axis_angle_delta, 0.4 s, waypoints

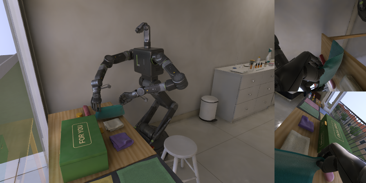R 585 117 817, -1 0 -100, 51 86 -1, 0, tips 16 42 123, 23 55 126, 3 52 124, -13 48 122, -27 51 109. L 398 158 835, 77 -17 -61, 22 98 0, 0, tips 19 -44 122, 20 -60 126, 4 -50 122, -13 -50 121, -28 -53 110. Base. Camera 1001 1274 1419, -53 -77 -35, -82 57 -1

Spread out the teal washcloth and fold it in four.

right position: 0.2 0.8 -0.8; rotation: 0.99 -0.14 -0.01 1.1; gripper: 0.0; thumb: 0.3 2.7 -1.3; index: -0.4 -1.7 -0.7; middle: 0.2 -0.5 -0.3; ring: 0.0 0.1 0.0; little: 0.0 0.0 0.0
left position: 0.1 0.9 -0.8; rotation: 0.26 0.92 0.28 0.2; thumb: 0.0 -2.1 -1.1; index: -0.1 2.1 -0.8; middle: 0.0 0.1 -0.1; ring: 0.0 0.0 0.0; little: 0.0 0.0 0.0
base: 0.0 0.0 0.0
